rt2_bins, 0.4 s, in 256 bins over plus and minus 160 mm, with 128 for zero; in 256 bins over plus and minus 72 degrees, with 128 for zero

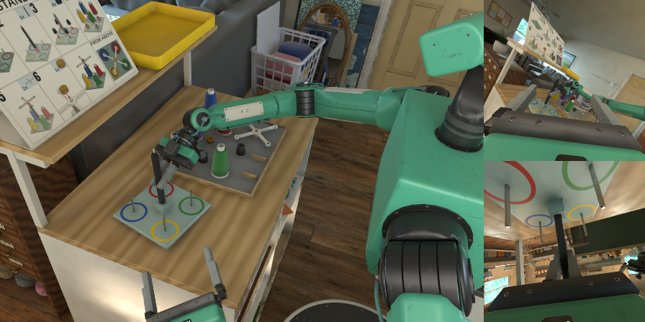R 683 11 124, 17 83 -52, -98 21 1, 13. L 464 305 249, 62 -76 20, -77 -53 36, 110. Base. Camera 243 677 865, 23 -73 -64, -93 -35 7

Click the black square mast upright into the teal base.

0 127 128 110 128 128 128 254 128 128 128 128 128 128 0 128 128 128
